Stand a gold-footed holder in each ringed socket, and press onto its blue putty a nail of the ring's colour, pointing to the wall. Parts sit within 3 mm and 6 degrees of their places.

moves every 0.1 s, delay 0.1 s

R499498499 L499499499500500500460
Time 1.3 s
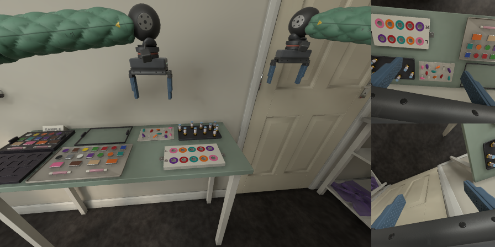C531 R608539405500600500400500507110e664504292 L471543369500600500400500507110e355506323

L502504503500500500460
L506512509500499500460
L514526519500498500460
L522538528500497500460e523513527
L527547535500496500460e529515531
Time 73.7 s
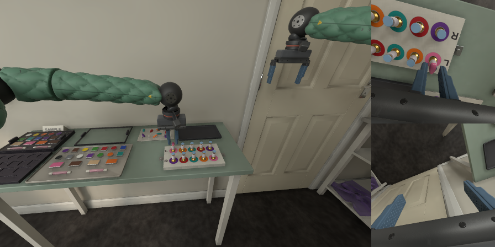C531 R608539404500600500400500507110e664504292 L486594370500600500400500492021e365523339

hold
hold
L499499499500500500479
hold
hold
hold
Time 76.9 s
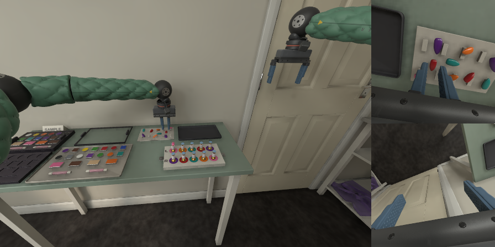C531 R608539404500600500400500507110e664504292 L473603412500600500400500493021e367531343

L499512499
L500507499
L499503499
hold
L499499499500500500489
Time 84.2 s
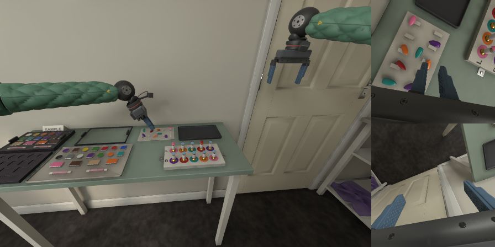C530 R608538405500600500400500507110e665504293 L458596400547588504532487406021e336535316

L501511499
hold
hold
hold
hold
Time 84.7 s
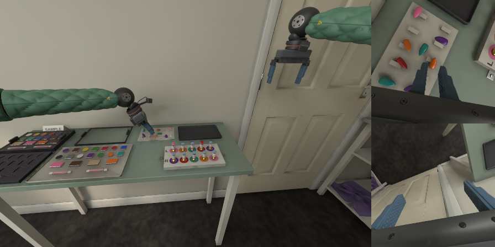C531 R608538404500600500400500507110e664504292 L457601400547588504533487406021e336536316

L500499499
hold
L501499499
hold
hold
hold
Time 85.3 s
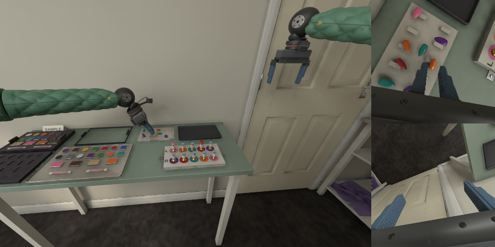C531 R608539404500600500400500507110e664504292 L458601400547588504533487406021e336536316

L503491499500503507500
L506486500500507513500
L509492500500509515500e530476526
L507503500500508514500e529483525
L504505500500505510500
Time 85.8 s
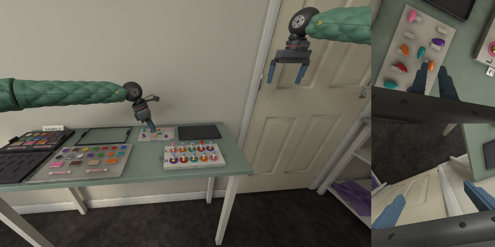C531 R608539404500600500400500507110e664504292 L460599400532595500525492404021e343530321

hold
hold
hold
hold
hold
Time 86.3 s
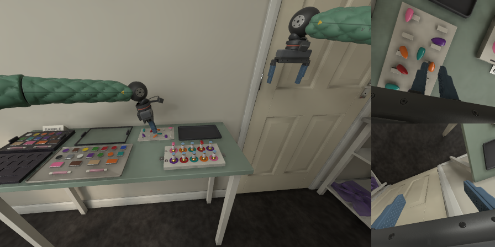C531 R608538404500600500400500507110e664504292 L461600401526597500523493403021e347527325

L496497499500497493500
L493496498500494486500
L490500497500493482500
L491505497500494483500
L494505499500496489500
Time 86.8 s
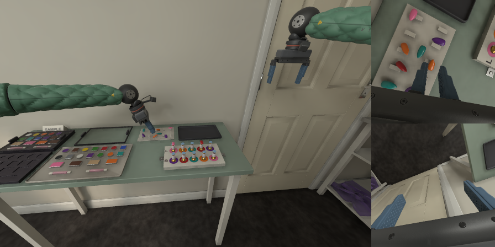C531 R608538404500600500400500507110e664504292 L458600400543590502528488405021e339533319

hold
hold
hold
L502500499499501499500
L503501499498501498500
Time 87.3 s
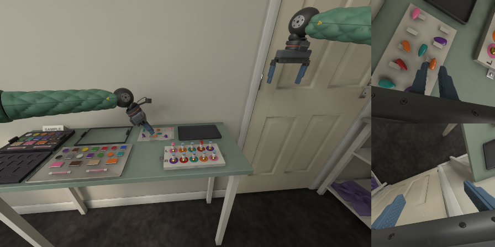C531 R608539404500600500400500507110e664504292 L457601400549587503530486406021e335538315

L504505500498501499500
L505508500
L506509499
L506508499e507502509
L504505499e507500508
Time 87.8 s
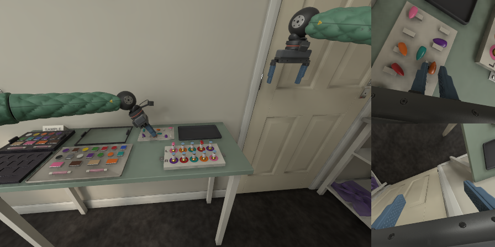C531 R608539404500600500400500507110e664504292 L460605400550586500529484406021e337539318

hold
hold
L500499499
L500499499500500500488
hold
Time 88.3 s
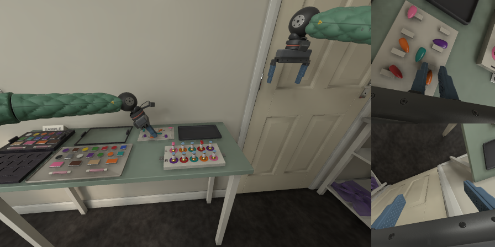C531 R608538404500600500400500507110e664504292 L461606400550586501529484406021e338539318

hold
hold
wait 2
L499496499
L497492499500500500513
L494488499
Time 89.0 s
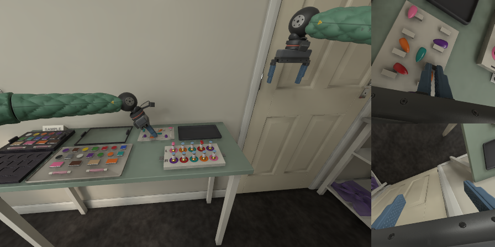C531 R608538404500600500400500507110e664504292 L461605400550586500529484406008e337538318

L492486499
L493488499
L496492499
L498496499
hold
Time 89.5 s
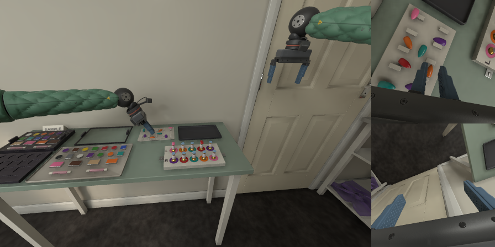C531 R608538404500600500400500507110e664504292 L458601400550586501529484406021e336538316

hold
hold
L500494499500501504500
L500491498500502509500
L501493498500503516500
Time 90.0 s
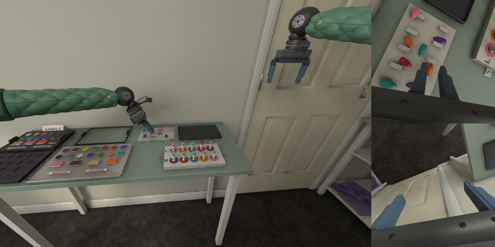C531 R608538404500600500400500507110e664504292 L458599400545589500528485405021e338535317

L500499497501504523500e530471525
L501501497501504527500
L500502497502504526500
L499505498501503520500
L499505498501502514500e525486517
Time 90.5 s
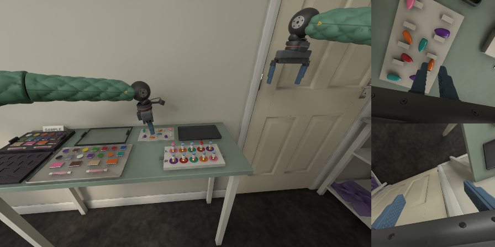C531 R608539404500600500400500507110e664504292 L457601399509600500526497403021e349524326

L498504499501501507500
hold
L499499499
L500498499500500500500
L500500499
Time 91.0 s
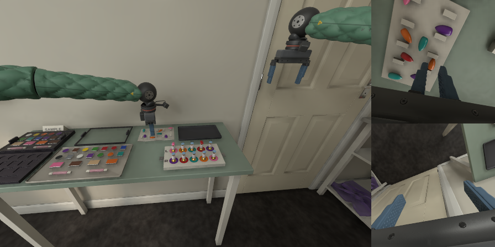C531 R608539404500600500400500507110e664504292 L457602399500600500524500403021e355519329

L499505500500501500500
L499511500500502500500
L499513500
L499512500
L499508499
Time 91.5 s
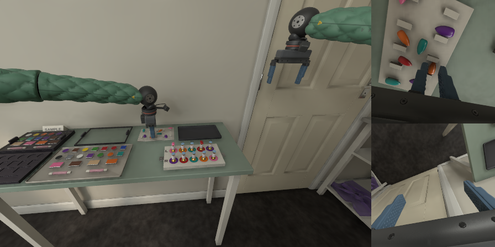C531 R608539404500600500400500507110e664504292 L457607399500600500523500403021e355521330

hold
L500500499
L500499499500500500488
hold
hold
hold
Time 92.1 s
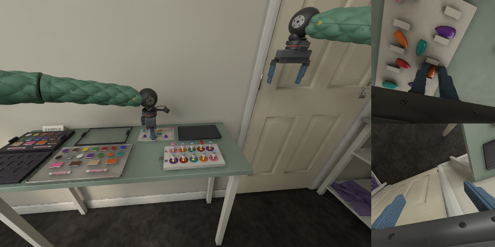C531 R608539404500600500400500507110e664504292 L457609399500600500523500403021e355522331

hold
hold
L499499499500500500496
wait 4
L498499499
hold
hold
hold
L500490499500499500500
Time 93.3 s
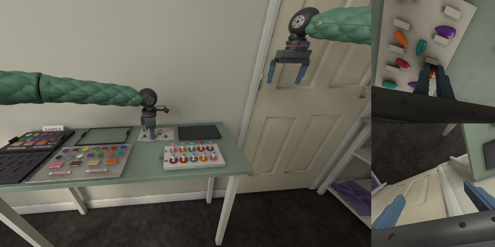C531 R608539404500600500400500507110e664504292 L457609399500600500523500403013e355522331

L502479497500497500500e505492501
L511464491500487500500e509482500
L522457484500476500500e515476502
L535464476500465500500e522474507
L543480470500458500500e529476512
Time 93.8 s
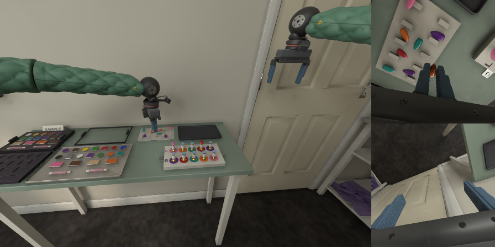C531 R608538404500600500400500507110e664504292 L463594395500600500545500411013e357515329

L547492468500454500500e534478515
L548497467500452500500e537477515
L545499468500453499500e539477514
L544500468500454499500e541477513
L536503473500461499500e535483511
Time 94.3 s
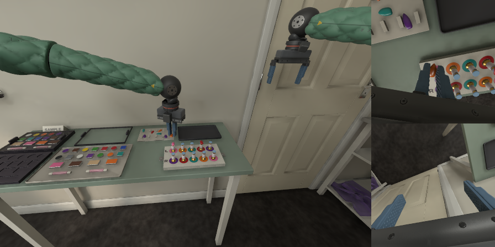C531 R608539404500600500400500507110e664504292 L487592379500600500596500473013e373501334

L525507481500472500500
L512506491500485500500
L503502497
L499499499500499499500
hold
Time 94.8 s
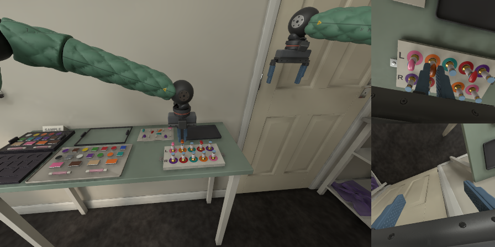C531 R608539404500600500400500507110e664504292 L497594373500600500600500507013e383494336

hold
L499501498500499500500
L499505498
L499506498500499500500
L500503499500499500510
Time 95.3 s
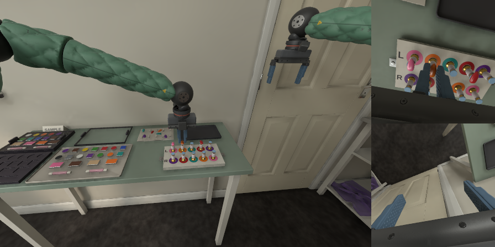C531 R608539404500600500400500507110e664504292 L496596372500600500600500508013e383495337

L500501499500500500508
hold
hold
L499498499
L499495499
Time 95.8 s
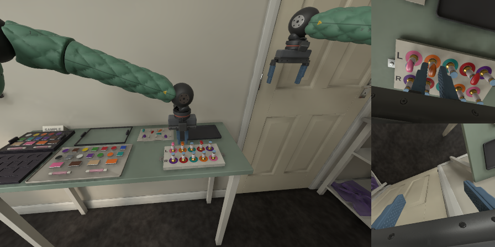C531 R608539404500600500400500507110e664504292 L497596372500600500600500508021e384495337

L499492499
L499492497
L499494495
L499496495
hold
